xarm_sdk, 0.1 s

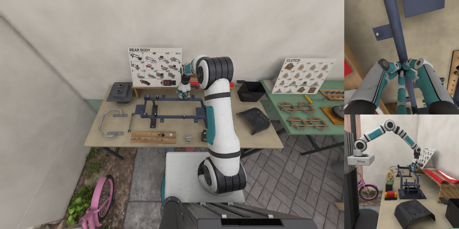R 676 92 172, 0 0 -100, -40 92 0, 19, tips 0 -15 146, 16 -5 144, 11 15 145, -11 15 145, -17 -6 144. Base. Head 0 57. Camera 14 188 906, 54 0 -84, 0 -100 0
arm.set_servo_cartesian([675.8, 91.7, 172.5, -179.9, -0.2, -156.7])
arm.set_gripper_position(100)
arm.move_thumb(0.0, -14.7, 145.7)
arm.move_index(15.5, -5.3, 143.9)
arm.move_middle(10.7, 14.6, 144.7)
arm.move_ring(-11.1, 15.5, 144.6)
arm.move_little(-16.7, -5.7, 143.7)
base.move(0.0, 0.0, 0.0)
head.move(0.1, 57.0)

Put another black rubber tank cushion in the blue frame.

arm.set_servo_cartesian([675.8, 91.7, 169.2, -179.9, -0.1, -156.7])
arm.set_gripper_position(19)
arm.move_thumb(0.0, -7.0, 141.6)
arm.move_index(8.7, -3.3, 140.6)
arm.move_middle(5.6, 7.5, 140.6)
arm.move_ring(-5.3, 9.1, 140.5)
arm.move_little(-9.0, -4.4, 140.0)
base.move(-0.1, 0.1, 0.0)
